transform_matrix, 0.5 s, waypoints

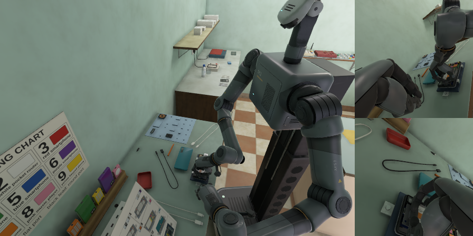R 390 83 849, -1 0 -100, 84 -54 -1, 1, tips 17 34 108, 25 58 109, 6 45 63, -13 42 57. L 408 284 981, 7 -43 -90, -34 84 -43, 0, tips 16 -41 123, 24 -52 125, 6 -51 124, -13 -52 121. Base. Camera 530 687 1687, -3 -80 -60, -100 6 -3
right matrix: 0.538 0.843 -0.010 0.390 0.843 -0.538 -0.003 0.083 -0.008 -0.007 -1.000 0.849; gripper: 0.001; thumb: 0.017 0.034 0.108; index: 0.025 0.058 0.109; middle: 0.006 0.045 0.063; ring: -0.013 0.042 0.057
left matrix: -0.938 -0.338 0.075 0.408 -0.336 0.838 -0.431 0.284 0.083 -0.429 -0.899 0.981; gripper: 0.000; thumb: 0.016 -0.041 0.123; index: 0.024 -0.052 0.125; middle: 0.006 -0.051 0.124; ring: -0.013 -0.052 0.121
base: 0.000 0.000 0.000

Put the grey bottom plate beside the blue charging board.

right matrix: 0.543 0.839 -0.023 0.390 0.840 -0.543 -0.002 0.083 -0.014 -0.018 -1.000 0.846; gripper: 0.000; thumb: 0.018 0.040 0.105; index: 0.025 0.052 0.106; ring: -0.013 0.041 0.058
left thumb: 0.016 -0.043 0.122; index: 0.024 -0.050 0.124; middle: 0.006 -0.050 0.124
